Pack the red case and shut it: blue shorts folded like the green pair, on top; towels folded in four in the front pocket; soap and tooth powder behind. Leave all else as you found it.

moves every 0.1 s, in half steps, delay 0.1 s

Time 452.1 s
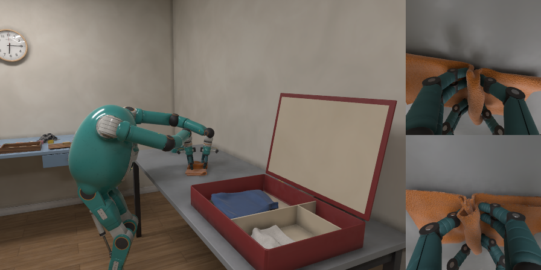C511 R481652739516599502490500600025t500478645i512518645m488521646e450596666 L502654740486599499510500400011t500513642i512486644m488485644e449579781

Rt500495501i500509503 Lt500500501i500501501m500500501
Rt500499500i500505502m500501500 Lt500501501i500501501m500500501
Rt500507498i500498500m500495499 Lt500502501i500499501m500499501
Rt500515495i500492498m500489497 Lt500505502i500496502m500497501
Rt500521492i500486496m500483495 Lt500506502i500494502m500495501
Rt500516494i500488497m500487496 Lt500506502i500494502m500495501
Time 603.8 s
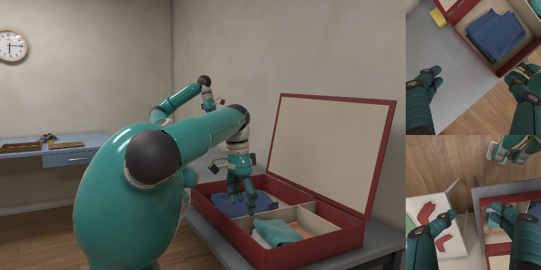C511 R528588439513599506467498594061t500460645i512539647m488539646e479539374 L517567626523597492465500406116t500567645i512434647m488435647e443553644

B496523478
B495529473
R499500502 B495532470
B494534468
B494534468
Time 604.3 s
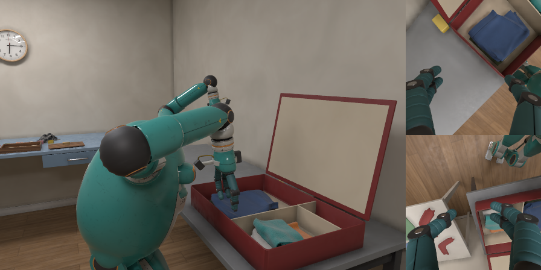C511 R518588447513599505477499597061t500460645i512539647m488539646e463539387 L526568634522597489456500410116t500567645i512434647m488435647e454553659

B495532469
B495529472
B496524477
B497519482
B498512488
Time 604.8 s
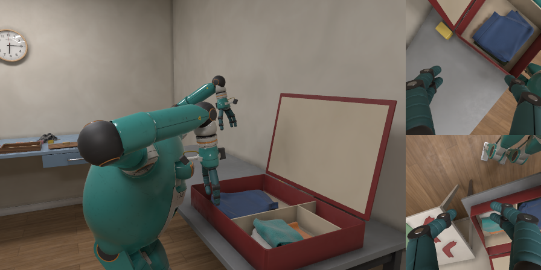C511 R509587456514599503486499599061t500460645i512539647m488539646e448539401 L535568641521597487447500415116t500567645i512434647m488435647e466553673

B499505495
hold
hold
hold
hold
